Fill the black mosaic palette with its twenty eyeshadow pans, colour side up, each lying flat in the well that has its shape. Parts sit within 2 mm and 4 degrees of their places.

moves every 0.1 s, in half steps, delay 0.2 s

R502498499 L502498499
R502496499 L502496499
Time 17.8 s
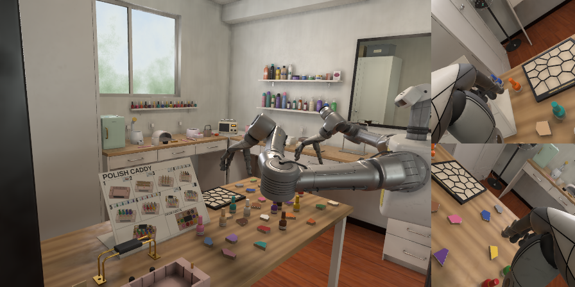C511 R623590613500600500417500556104t509490633i525612635m507613635r489613631e703559659 L527587548500600500582500443104t509510633i525388635m507387635r489387631e549564448

R502490499e498494501 L502488499e499492503
R502480499e498484501 L502480499e499482503
R504470498e500474500 L503470496e501474502
R504464498e500466500 L503464496e499466503
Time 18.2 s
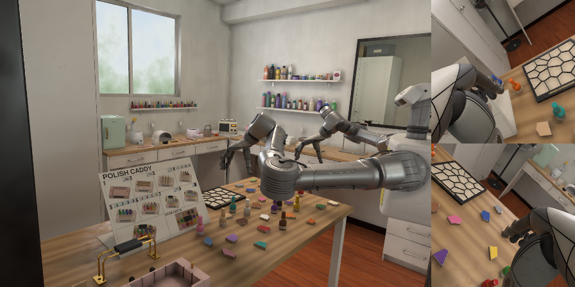C511 R623588613500600500417500556104t509490633i525612635m507613635r489613631e703558659 L527586548500600500582500443104t509510633i525388635m507387635r489387631e549563448

R501456497e497462499 L502456499e500462504
R502448499e496458500 L502448499e499458507
R502446499e497454499 L502446499e500454504
R502450499e497456499 L502450499e500456504
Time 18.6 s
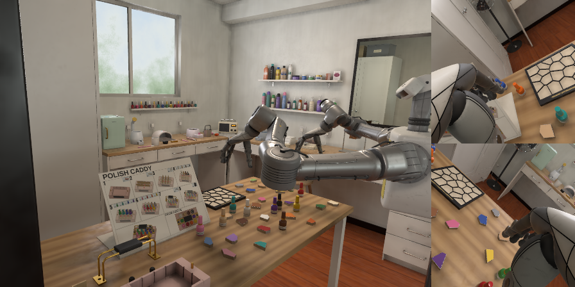C511 R623580613500600500417500556104t509490633i525612635m507613635r489613631e703551659 L527577548500600500582500443104t509510633i525388635m507387635r489387631e549556448

R502454499e497458499 L502454499e500458504
R502454499e498458501 L502454499e500458504
R501454497e498458501 L502454499e499458503
R501458497e498460501 L504458498e499460503
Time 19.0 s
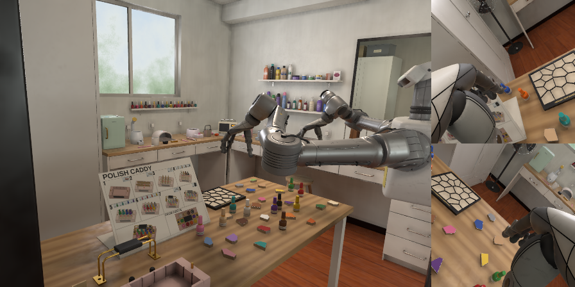C511 R623569613500600500417500556104t509490633i525612635m507613635r489613631e703540659 L527567548500600500583500443104t509510633i525388635m507387635r489387631e549545448

R502458499e500462500 L504458498e501460502
R504452498e500458500 L502452499e500456504
R504450498e498456501 L502450499e498456505
R502452499e497456499 L502452499e500458504
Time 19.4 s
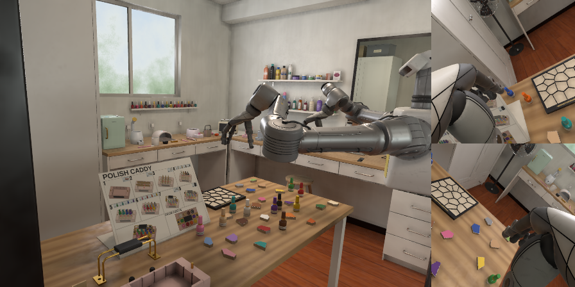C511 R623559613500600500417500556104t509490633i525612635m507613635r489613631e703531659 L527557548500600500582500443104t509510633i525388635m507387635r489387631e549536448

R502456499e498458501 L502454499e499458503
R502456499e498458501 L501454497e499458503
R502452499e497458499 L503452496e499456503
R502462499e497466499 L504462498e499466503
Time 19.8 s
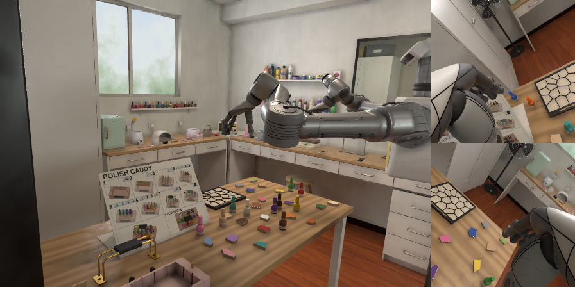C511 R623549613500600500417500556104t509490633i525612635m507613635r489613631e703521659 L527547548500600500582500443104t509510633i525388635m507387635r489387631e549526448

R504470498e497472499 L502468499e498474505
R502468499e497472499 L502468499e500470504
R502460499e497464499 L502462499e500462504
R503456496e497458499 L504456498e500460504
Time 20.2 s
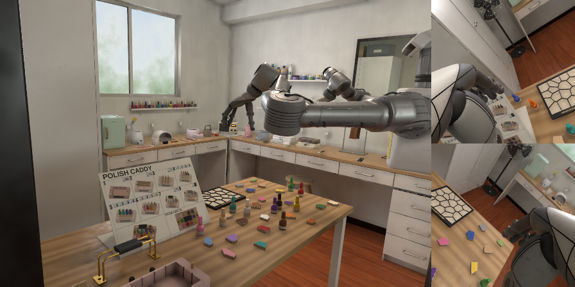C511 R623541613500600500417500556104t509490633i525612635m507613635r489613631e703513659 L527539548500600500583500444104t509510633i525388635m507387635r489387631e549518448

R503452496e497458499 L504452498e500456504
R502454499e497458499 L504454498e500458504
R502460499e500460500 L502458499e500460504
R502466499e500464500 L502464499e501462502
